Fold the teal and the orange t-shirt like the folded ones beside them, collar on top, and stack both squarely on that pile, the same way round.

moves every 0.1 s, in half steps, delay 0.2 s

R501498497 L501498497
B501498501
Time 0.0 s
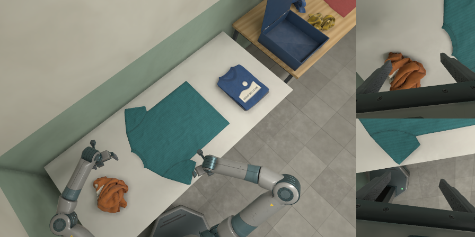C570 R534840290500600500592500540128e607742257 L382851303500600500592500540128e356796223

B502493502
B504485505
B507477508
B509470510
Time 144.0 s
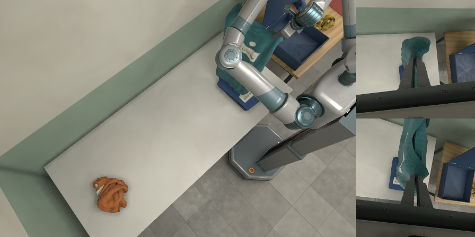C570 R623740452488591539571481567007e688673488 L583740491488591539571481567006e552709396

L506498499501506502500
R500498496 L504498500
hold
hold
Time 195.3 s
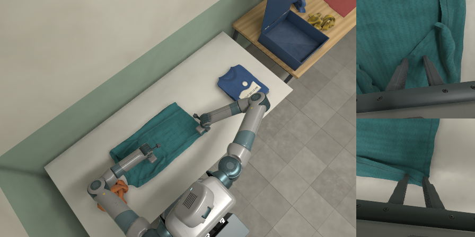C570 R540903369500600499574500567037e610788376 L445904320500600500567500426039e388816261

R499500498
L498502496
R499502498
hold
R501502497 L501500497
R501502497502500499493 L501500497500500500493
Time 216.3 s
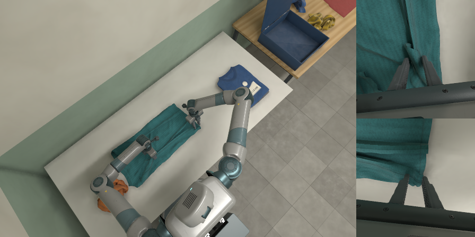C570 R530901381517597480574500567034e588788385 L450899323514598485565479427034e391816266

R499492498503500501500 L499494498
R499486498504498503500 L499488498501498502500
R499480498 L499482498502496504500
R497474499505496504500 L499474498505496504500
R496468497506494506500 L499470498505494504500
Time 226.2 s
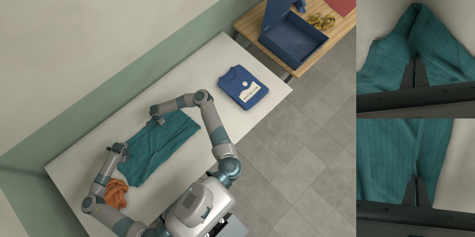C570 R457905386500600500433500574004e532795385 L403905323500600500505500600004e380823242

hold
hold
hold
R501498497 L504498498
R504494495 L506492494501502502500
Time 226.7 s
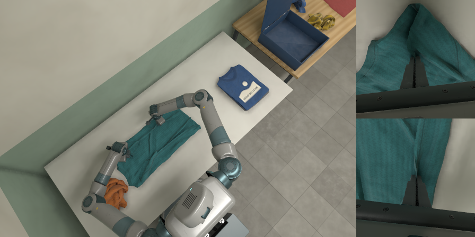C570 R457905387500600500433499574003e532796385 L403905324500600500505500600003e381823243

R509486491 L511482487
R513478486 L515472482500504500500
R515472482 L518464479500504500500
R515470482499500498500 L518462479500504500500
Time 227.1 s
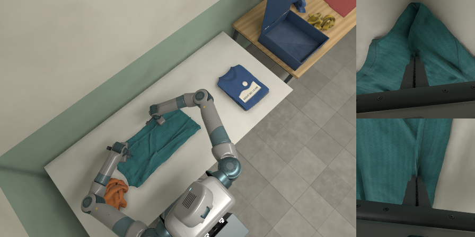C570 R458904386500600500433499574003e532795385 L404904323500600500506500600003e380823242

R514474483 L514468481500504500500
R509480488 L513478486
L509486491
hold
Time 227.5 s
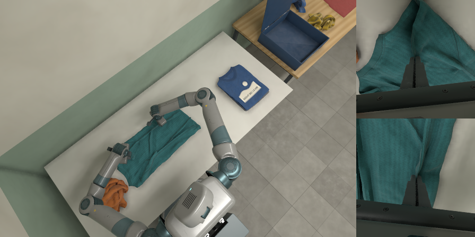C570 R460900383500600500433500574003e535792386 L406898320500600501508499600003e378821240

hold
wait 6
R503496496501500502500 L503496496
R504494495 L504492495501502502500
R507490492505500504500 L509486491504502503500
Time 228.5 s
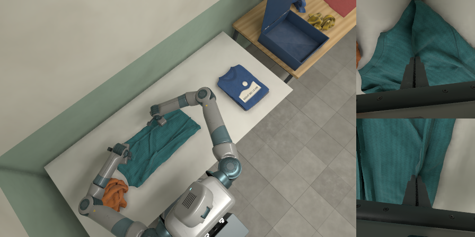C570 R460899383500600500433500574003e536792386 L407897320500600500509500600003e378820240

R509486488506500506500 L515478485505502504500
R514484483509500509500 L520472478506504506500
R517482481510500510500 L524468473507504508500
R520482478511500512500 L529468470509506509500
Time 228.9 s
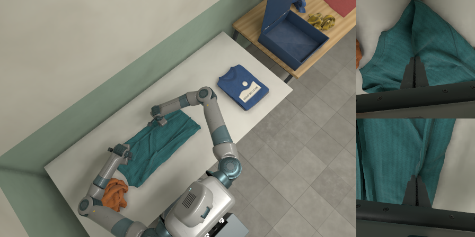C570 R461898382498600502433498574003e538791387 L408895319499600502509498600003e377820239

R520484475514500513500 L534470467510506510500
R522488474514500513500e530492504 L534478467510506510500e491494484
R521492472517500514500 L537488468511506512500
R522498474515500515500 L537496468511506512500
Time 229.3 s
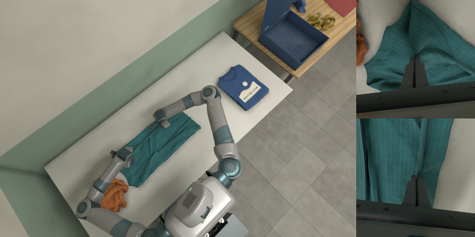C570 R464895379492599508434489574003e544789388 L412890314494600507512494599003e376819235

R522504474518500515500 L537502468511508512500
R522508474518500515500 L537508468512508514500
R520510475518500515500 L538514470514508513500
R519514476515500515500 L536520473514508513500
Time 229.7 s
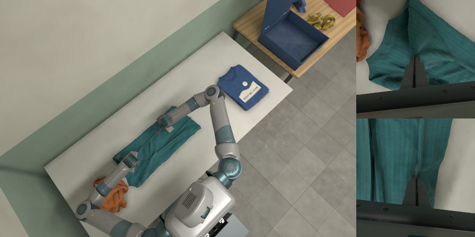C570 R467895375484597517435477572003e549790389 L418889310487598513517489598003e375820233

R517514477515500515500 L534526474511508512500
R516516480514500513500 L530526479510506510500
R512514484510500510500 L524524482508504510500
R509510488508500507500 L518518488506504506500
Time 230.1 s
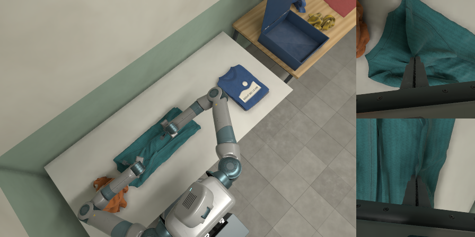C570 R470897372477594525437466570003e554795388 L423892306481596520521484596003e377825231

R507506492 L513512491505502504500
R503504494504500503500
hold
hold
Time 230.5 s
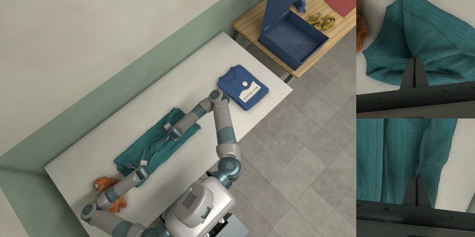C570 R472899370472591530439459568003e556799387 L427896303477594525525481595003e379829231

hold
hold
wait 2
R503498496500500500513 L501502497500500500514
R504498495500500500523 L503506496500500500526
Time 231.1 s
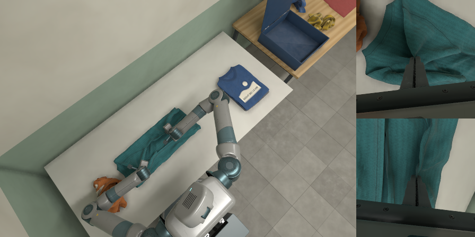C570 R472900370471591531439458567003e556800387 L428896303477594525525480595003e379829230

R504496495 L503506494
R504494495 L505504493
R504492495 L503498494
hold
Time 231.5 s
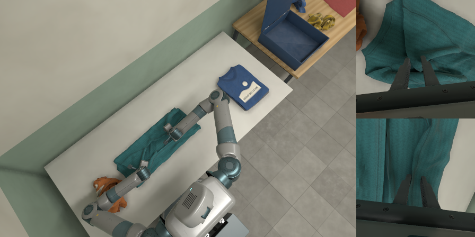C570 R473900369471591531439458567026e556800387 L428897303477594525525480595029e380830230

L501496497
R501496497500500500503
R499498498
hold
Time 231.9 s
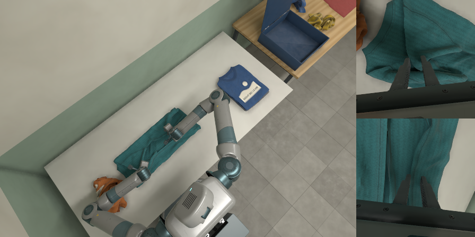C570 R473899369471591531439458567027e557799387 L428897302477594525525480595029e380830230

hold
R501498497
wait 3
R501496497 L503496496
R501494497 L503494496500500500503e496492505
R501488497 L506488494
R503484496 L505484493
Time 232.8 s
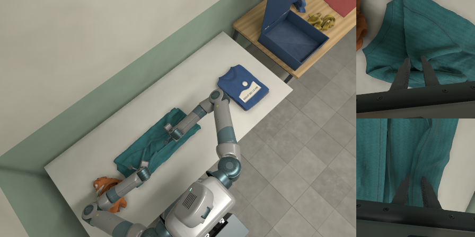C570 R473899369472591531439458567029e556799387 L428897302477594525525480595029e380830230

R504478495e499484503 L507478492
R507474492500500500503e502482504 L508474489
R508470489e502480504 L508470489
R510468485500500500503 L508468489500500500503
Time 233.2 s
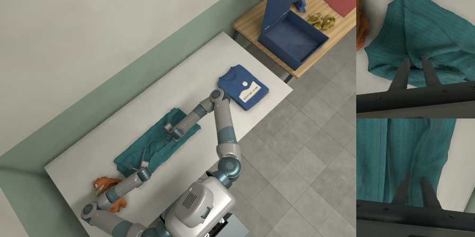C570 R473897369471591531439458567029e557798388 L429894301477594525525480595032e379829231

R512466484498504501500 L506466494497502499500
R515466482496510500500 L504466498496506500500
R518468479488522500500 L502468508492510498500
R521468472481530499500 L501470518488514495500
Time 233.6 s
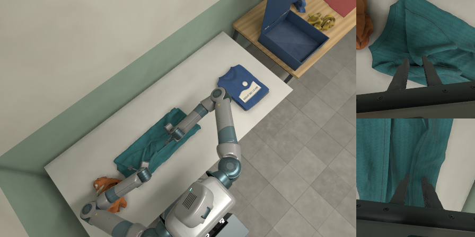C570 R475892367471591531440458568033e558795388 L430890300477594525525481595035e378827232

R525470466478538498500 L501472531485516494500
R526470460477540499504 L502472545484518495503
R529472457477540499500 L503472555484518495500
R529472454477540499500 L505474563483518494500
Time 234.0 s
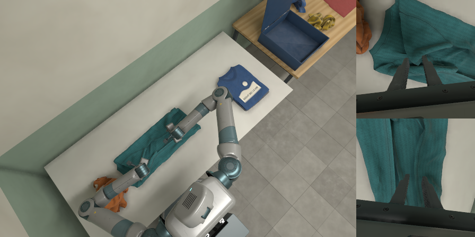C570 R478887363476593527450464579033e560793388 L430885303481596521531486594035e377823236

R530474451477540499500e507494501 L505476571483518494500e515460569
R529476450477542499500 L505478575483518494500
R527480449477542499500 L508480576484518495500
R527482449477542499503 L509482575484518495503
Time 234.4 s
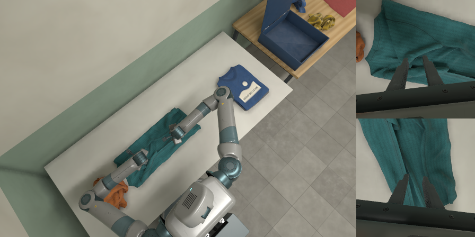C570 R483883355482597518473477594037e562793388 L431881314486598512541495591038e379817246

R523486451477540499500 L511486574485518494500
R521490454477540499500 L512490571485518494500
R517494456480542497500 L514492567488518495500
R513496457485544497500 L516496562492516498500
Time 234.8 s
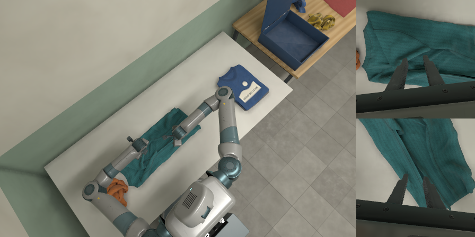C570 R487880348486599509496490599040e564793388 L432879327490599504550502586041e384812258

R507498455486544496500 L518498561495516498500
R503498455489544497500e473518497 L519498560497516499500
R497498454489544497500e470516499 L522498561497516499500
R496498452491544496500 L525500562497516499500
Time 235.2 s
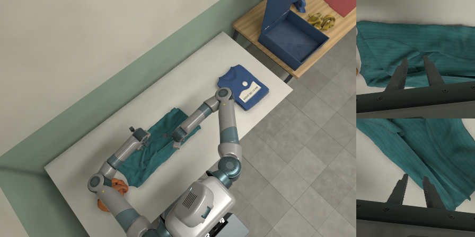C570 R489880341489599503520499598040e564796388 L435879338492600499558506581041e390810268

R494500451491546496500 L526502563496514497500
R490500448489544497500 L528502562496514497500
R486502450489544497500 L529502561496514497500e557484553
R485502451491542496500 L530504559497514499500e560488551
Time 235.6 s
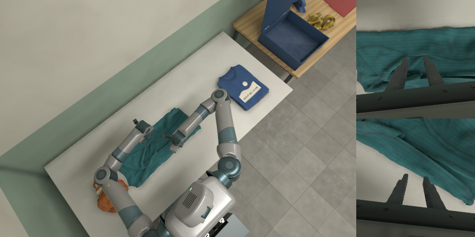C570 R488880334491600500544504590040e559799387 L438879348493600497565507575041e398808277

R484502454491538496500 L527504553497514499500e557488546
R485502460492534498500 L524504548498512501500
R486502467494528497500 L521504539500510500500
R489502472495522498500 L519504531500506500500
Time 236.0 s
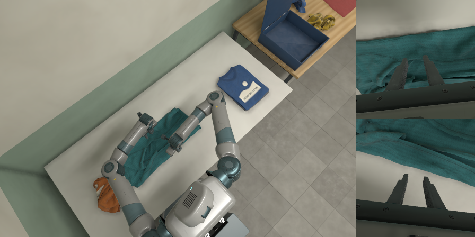C570 R486880326493600497564507577040e552804386 L443880358494600495571508570041e407807285

R491500480496516497500 L513502520500504500500
R494500485497510499500 L507500512
L503500505500502500500
hold
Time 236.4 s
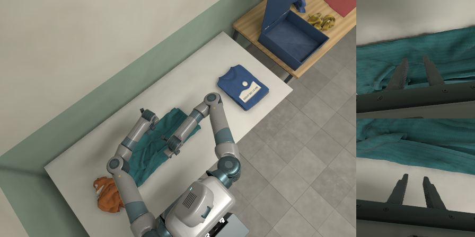C570 R484881323494600495573508568040e549807385 L446881363493600494574509567041e414806290

L501498497
L501498497
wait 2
B500497500
B501490500
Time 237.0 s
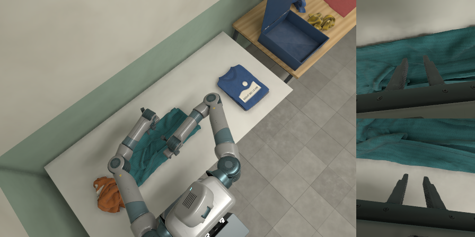C570 R484881322494600494574509567040e548807385 L446881364493600494574509567041e415806291

B503479500
B505467500
B506457501
B507450501
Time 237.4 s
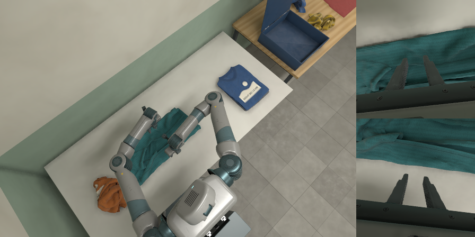C570 R488881326494600495574508567040e551807388 L450881368494600495574508567041e418806294

B507445501
B508441501
B508439501
B508439501
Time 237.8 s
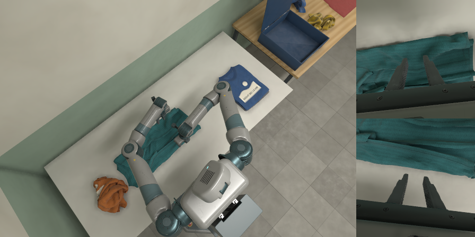C570 R501881342494600494574509567040e565807405 L463881384494600494574509567041e432806310

B508442501
B508446501
B507453501
B505461501
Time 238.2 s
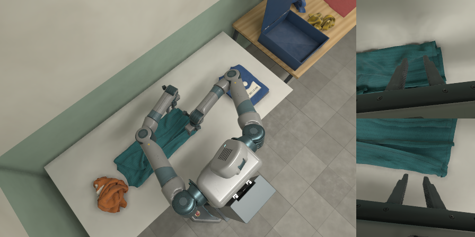C570 R518881362494600494573509567040e581807425 L480881404493600494574509567041e449806331

B504471500
B502481500
B501492500
hold
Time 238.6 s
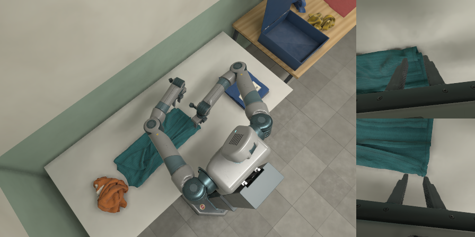C570 R530881377493600494573509568040e592807439 L492881419493600494574509567041e460806344

hold
hold
hold
hold
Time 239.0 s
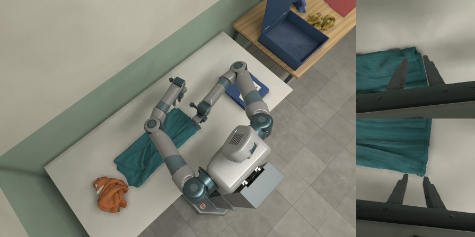C570 R530881377494600494573509568040e593807441 L491881419494600494573509567041e461806345

hold
hold
hold
R502510499 L500508496
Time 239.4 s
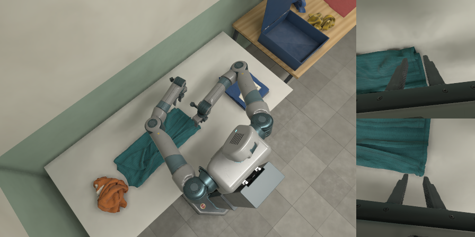C570 R531881378494600494573509568040e594807441 L492881420493600494574509567041e462806346

R505524502 L501524493498500501503
R509550504498502501500 L501550490
R512572505 L499570487497502504500
R515588506499502503500 L498584483496502505500
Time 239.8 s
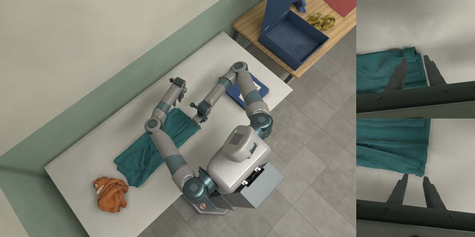C570 R531883378494600494573509568040e594808441 L492883419493600493573509567044e462807346

R515592506 L498588483
R512576505499500503500 L498574485497500504500
R508556502e520524491 L498554488499500503503
R504532500e510510497 L498530492499500503500
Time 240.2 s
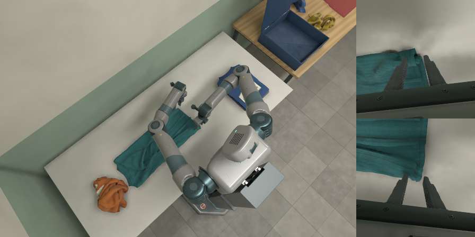C570 R532895379493600493574510567040e600815439 L492895417492599491574512566044e465813345

L497514495
hold
hold
hold
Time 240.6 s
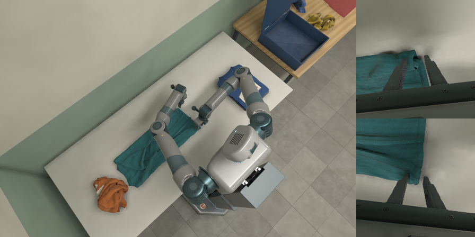C570 R533903380492599493574511567040e602819437 L491902416490599490574514566047e468817345

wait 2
R501502497 L501500497
R501508497 L501508497
R501512497 L500512496
L500512496
R499506498 L500508496
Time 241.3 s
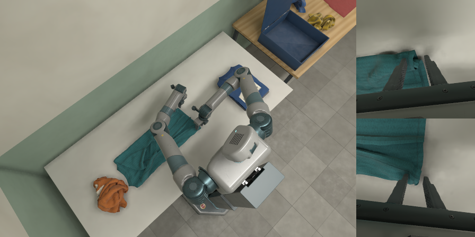C570 R534904380492599493574511567040e602819437 L491903416490599490574514566047e468818345

R498504496 L501506497
R498504496 L501504497
R499504498 L500506496
L501504497
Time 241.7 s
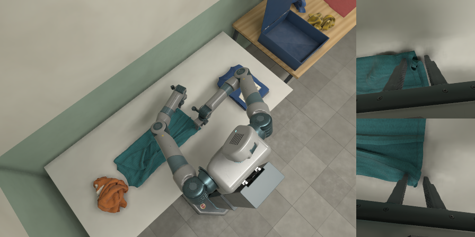C570 R534905379492599492574511567040e602820437 L491905416490599490574514566046e468819345

hold
hold
hold
R498504496498500501494 L498504496500500500494
R497502495499502503500 L497502495499500503500
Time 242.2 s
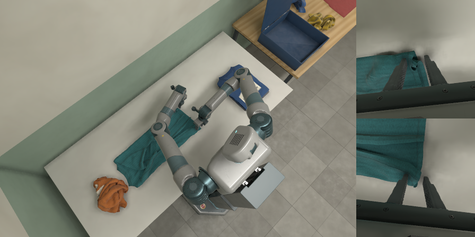C570 R534905379492599493574510567040e602820437 L491905416490599491574514566046e468819345

R494500494497502504496 L493502492497500504493
R493500492 L492502490496500505500
R493500492497500504492 L491500489496500505490
R492500490497500504500 L489500488495500507490
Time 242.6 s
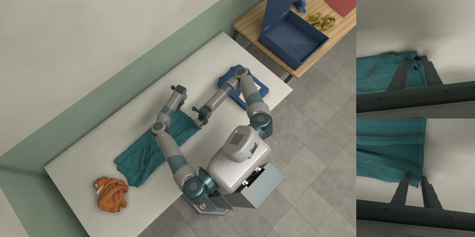C570 R534905379492599493574511566031e602820437 L491905416489599491574514566036e468819345

R493500492496500505497 L490500490495500507497
R493500492496500505500 L490500490493500508500
R493500492494500506495 L490502490493500508490
R492502490495500507500 L491502489491500509500
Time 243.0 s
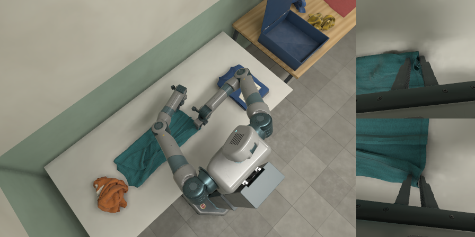C570 R533905379490599491574513566021e603820437 L490905415486598488573518566024e469818345

R493500492495500507496 L492500490491500512496
R492500490493500508500 L491500489487500514500
R494500494492500507494 L492502490489500513494
R495500496496500505494 L492502490491500509494
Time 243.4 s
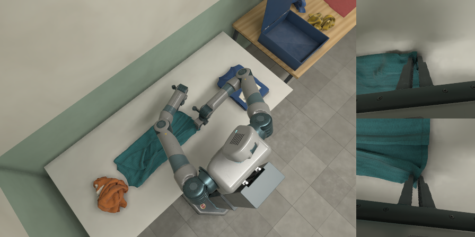C570 R532905378487598489573518566013e605821437 L489905414481597483572525565013e473818347

R498500496
L497502495
R498502496
L497504495
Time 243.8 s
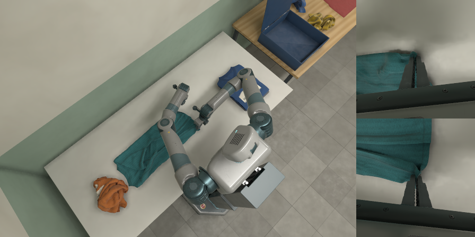C570 R531905377484598486573521565005e607821437 L488905413477595479571531564006e478817350

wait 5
L498502496
hold
hold
R501500497 L497504495
hold
R499502498
L498502496
hold
L497504495
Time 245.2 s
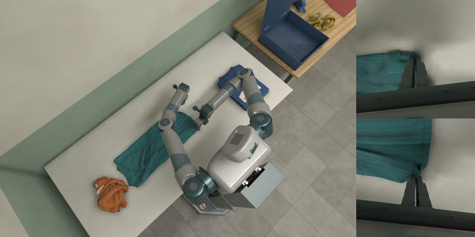C570 R531905377484598486573521565005e607821437 L488905413477595479571532563006e478817350

hold
hold
hold
L498502496
hold
L497504495
hold
hold
hold
L498502496
hold
L497504495
hold
hold
hold
hold
L498502496
hold
L497504495
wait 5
L498502496
hold
L497504495
hold
hold
hold
hold
L498502496
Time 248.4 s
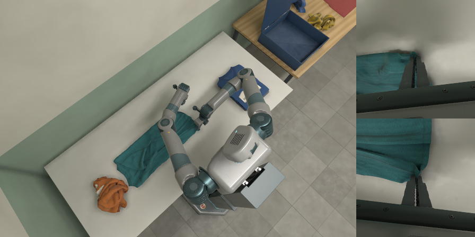C570 R531905377484598486573521565005e607821437 L488905413477595479571532563006e478817350

hold
L497504495
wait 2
R502500499 L498502496502500499500
R504496500 L502500499
R511490503502500499500 L508494502504500495500
R520482507503500496500 L515488506506500494500
R527474512 L523480512509500491500
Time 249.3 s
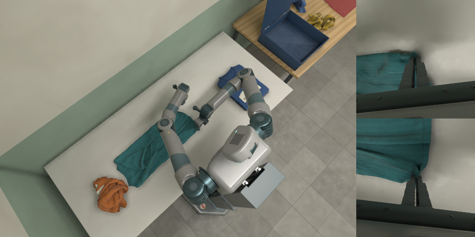C570 R531905377484598486573521565005e607821437 L489905413477595479571531564006e477817349

R535470517504500495500 L531474515510500490500
R543470524505500493500 L538474523512500489500
R550474532509500491500 L545476528511500487500
R554478536509500488500 L551478534513500486500
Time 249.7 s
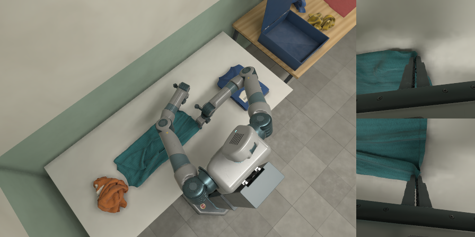C570 R535902380486598487573519565004e611818438 L491903415481597483572526565005e476817349

R554482536509500488500 L556480540513500486500
R543480529509500488500 L554482539513500486500
R529474519509500491500e502474508 L549482535511500487500
R512462505509500491500e482474512 L533478523510500490500
